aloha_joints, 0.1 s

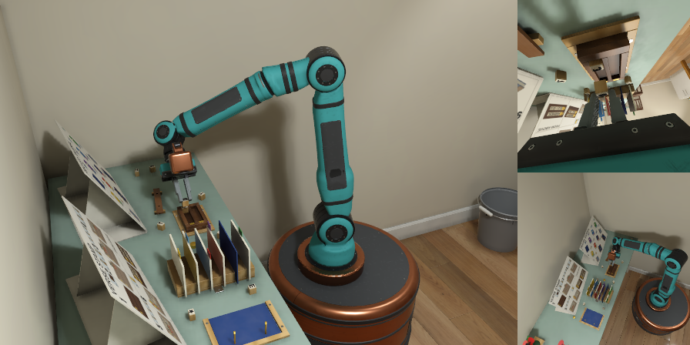R joints 24 2 116 46 85 -124, 600 -70 84, 7 75 -65, -100 9 -1, 19. Camera 983 1247 960, -38 -78 -50, -90 44 -1
[0.426, 0.037, 2.025, 0.802, 1.477, -2.163, 0.17]

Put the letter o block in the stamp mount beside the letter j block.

[0.423, 0.054, 2.044, 0.799, 1.463, -2.188, 0.00]
